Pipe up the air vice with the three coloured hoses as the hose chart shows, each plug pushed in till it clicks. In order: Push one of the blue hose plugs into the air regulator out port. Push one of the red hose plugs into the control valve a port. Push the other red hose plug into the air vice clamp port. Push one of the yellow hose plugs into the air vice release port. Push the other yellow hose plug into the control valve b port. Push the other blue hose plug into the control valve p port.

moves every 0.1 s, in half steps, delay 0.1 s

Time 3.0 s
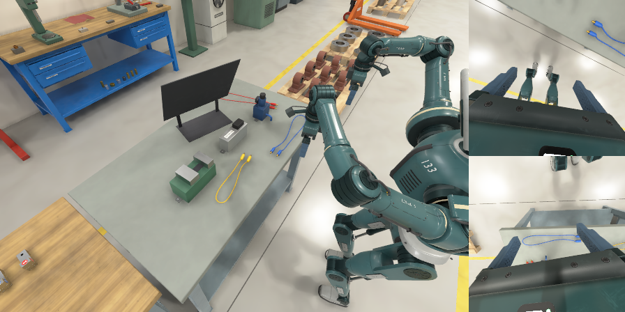C548 R626644468499600500459500409110e699600480 L566653401500600501542499591110e572615328

hold
R500494500 L500494500
R500480500e500482500 L500480500e500482500
R500464500e500464500 L500464500e500464500
R500452500e500454500 L500452500e500454500
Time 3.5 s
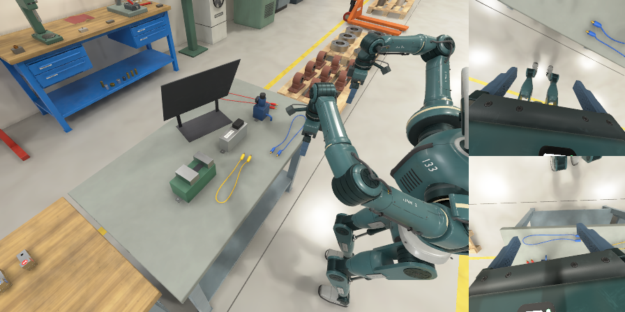C548 R626640468499600500459500409110e699596479 L566648401500600501542499591110e572611328

R500448500e500454497 L500450500e501452502
R500452500e500454497 L500452500e501454502
R500460500e500458500 L500460500e500460500
R500472500e501464504 L500472500e496466498
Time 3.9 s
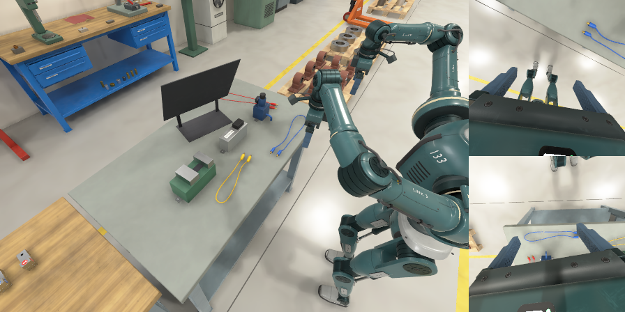C548 R626630468499600500459500409110e699586479 L566638401500600501542499591110e572602328

Le497480497
hold
hold
hold
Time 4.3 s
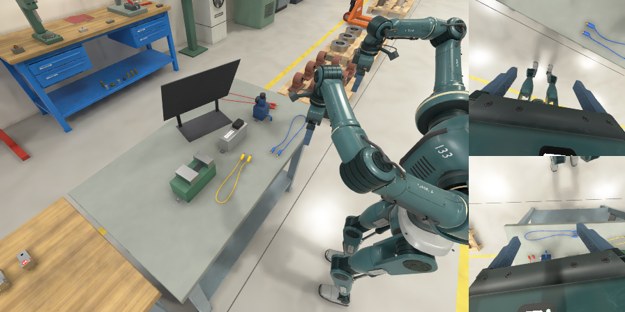C548 R626628468499600500459500409110e699584480 L566637401500600501542499591110e572599328

hold
hold
B505502504
B514505511
B523508519
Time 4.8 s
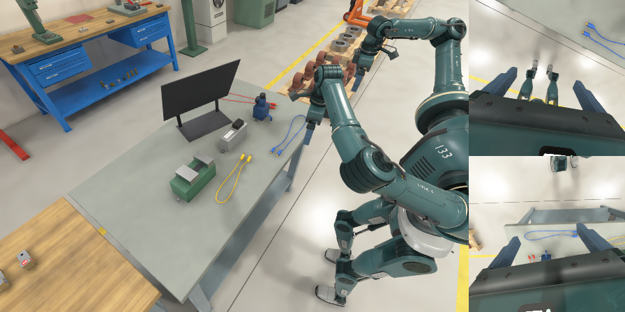C548 R624628468499600500459500409110e695584480 L565637400500600501541499591110e570599327

B532512525
B540515532
B547518538
B552520542
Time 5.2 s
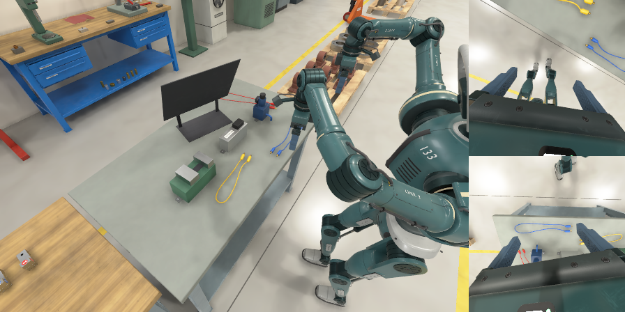C548 R600628464499600500467500406110e667584482 L546637392500600501534499594110e556599318

B557523546
B561525550
L499500498 B564526552
B565526553
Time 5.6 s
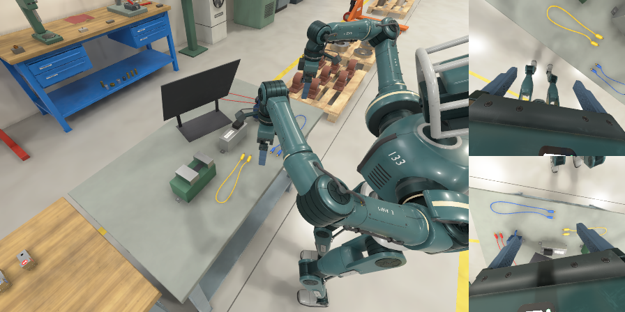C548 R559628452499600500480500402110e621584480 L516637374500600501520499598110e535599301

B564526552
B563526552
B561524550
B557522547
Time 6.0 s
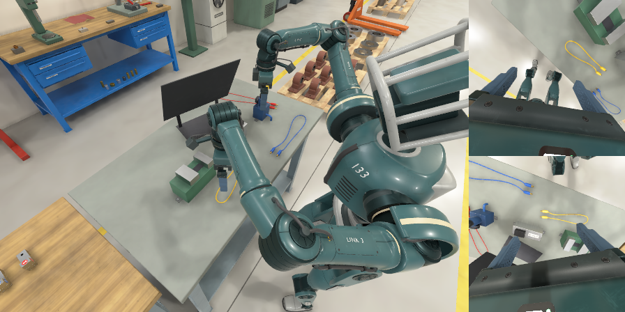C548 R516628433499600500496500400110e574584470 L486637349500600501505499600110e517599281

B552520542
B546518537
B539515531
B531512525
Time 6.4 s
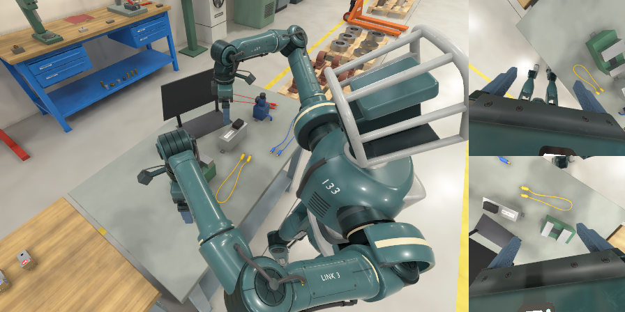C548 R485628413499600500508500400110e541584458 L465637326500600501492499600110e505599264

B522508518
B513505511
hold
hold
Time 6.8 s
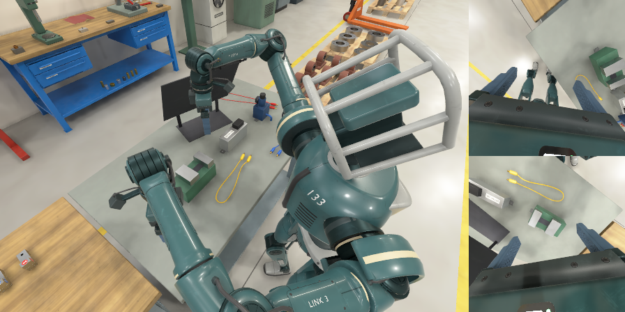C548 R474628405499600500513500401110e530584454 L458637317500600501488499599110e502599258

hold
hold
hold
hold
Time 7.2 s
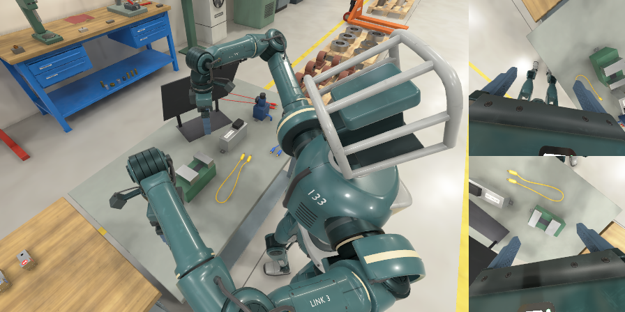C548 R474628405499600500513500401110e531584454 L459637317500600501488499599110e502599258

hold
R499498511500514500500
R497494527500532497500
R495492539500548497500
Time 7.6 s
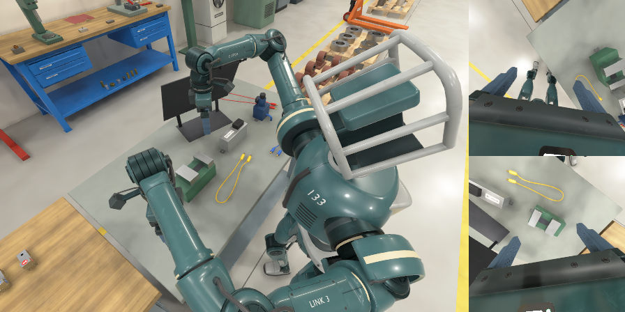C548 R474628407499600500505500400110e532584454 L459637317500600501488499599110e502599258

R494490548499558496500
R495488552500564494500
R492490552500566494500
R492490552499564496500
